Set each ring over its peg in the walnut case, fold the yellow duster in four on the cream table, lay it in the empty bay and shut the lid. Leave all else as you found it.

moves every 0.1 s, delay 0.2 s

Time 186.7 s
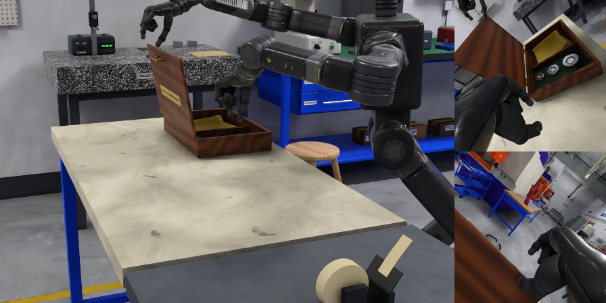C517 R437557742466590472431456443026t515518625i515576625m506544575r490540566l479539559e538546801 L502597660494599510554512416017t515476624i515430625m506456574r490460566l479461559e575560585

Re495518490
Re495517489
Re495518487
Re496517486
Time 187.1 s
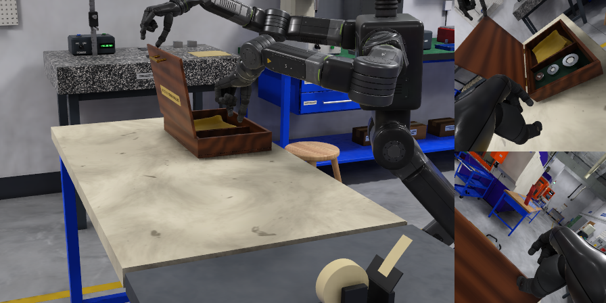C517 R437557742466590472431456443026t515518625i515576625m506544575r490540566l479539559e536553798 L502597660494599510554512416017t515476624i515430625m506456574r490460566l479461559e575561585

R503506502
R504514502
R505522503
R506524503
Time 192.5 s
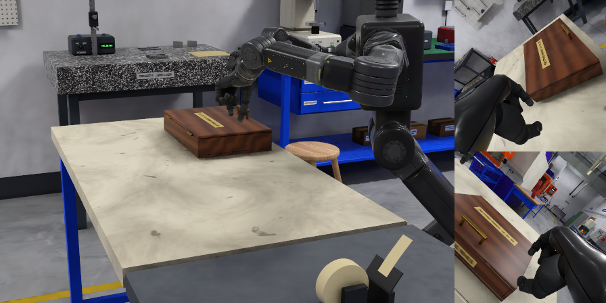C517 R504596777467591473430458443026t515519624i515575625m506543574r490540566l479539559e595590847 L502597660494599510554512416017t515476624i515430625m506456574r490460566l479461559e575561585

hold
hold
hold
hold
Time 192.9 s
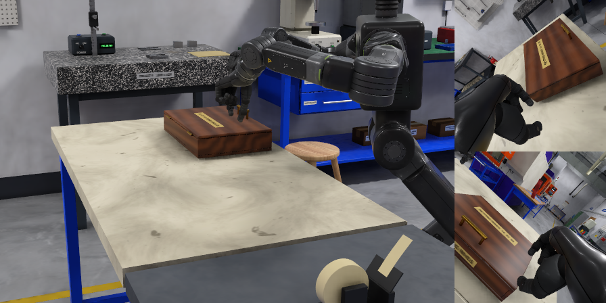C517 R504596777467591473430458442026t515519624i515575625m506543574r490540566l479539559e595590847 L502597660494599510554512416017t515476624i515430625m506456574r490460566l479461559e575561585

done
